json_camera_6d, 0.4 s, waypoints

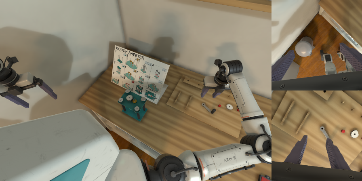R 416 27 785, 11 46 88, 99 6 -15, 53. L -467 50 671, 10 54 84, 95 -30 8, 128. Base. Camera 890, -10 -54 -84
{"right": {"position": [0.416, 0.027, 0.785], "rotation": [0.120, -0.888, 0.443, 0.987, 0.057, -0.151], "gripper": 0.053}, "left": {"position": [-0.467, 0.050, 0.671], "rotation": [-0.298, -0.786, 0.542, 0.949, -0.303, 0.082], "gripper": 0.128}, "base": [0.000, 0.000, 0.000]}

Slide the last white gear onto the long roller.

{"right": {"position": [0.572, 0.058, 0.827], "rotation": [0.499, -0.810, 0.307, 0.850, 0.391, -0.353], "gripper": 0.053}, "left": {"position": [-0.467, 0.050, 0.672], "rotation": [-0.298, -0.785, 0.542, 0.949, -0.304, 0.082], "gripper": 0.128}, "base": [0.000, 0.000, 0.000]}
